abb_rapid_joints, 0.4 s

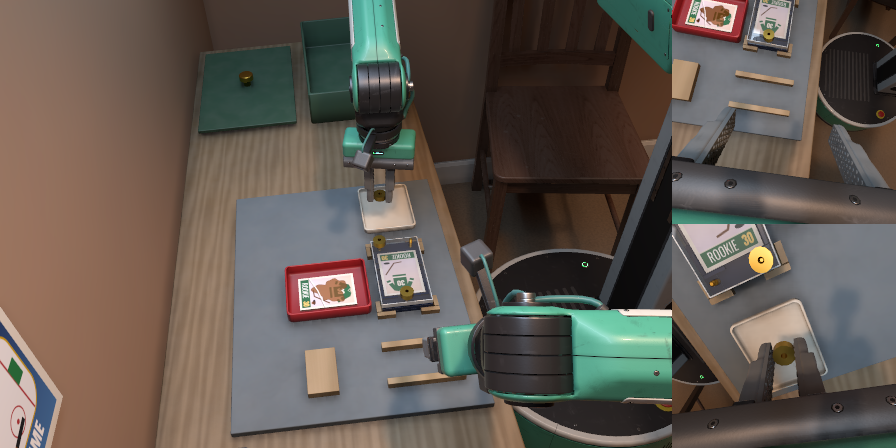R joints 75 11 -101 90 -105 77 8, 526 46 879, 0 0 -100, 96 -28 0, 20. L joints 23 72 -30 97 -70 80 -83, 494 425 976, -3 -61 -79, -100 6 -1, 90. Torso joints 727. Camera 680 830 1603, -7 -71 -70, -99 15 -6
T_ROB_R: MoveAbsJ [74.9,11.2,-100.9,89.8,-105.5,76.6,8.4], vmax, fine, tool0;
T_ROB_R: g_MoveTo 19.7;
T_ROB_L: MoveAbsJ [22.8,72.5,-29.7,97.0,-69.6,79.6,-83.1], vmax, fine, tool0;
T_ROB_L: g_MoveTo 89.9;
Set_torso [726.6];

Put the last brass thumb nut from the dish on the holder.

T_ROB_R: MoveAbsJ [77.4,7.5,-104.2,88.6,-103.0,74.1,-38.5], vmax, fine, tool0;
T_ROB_R: g_MoveTo 0.5;
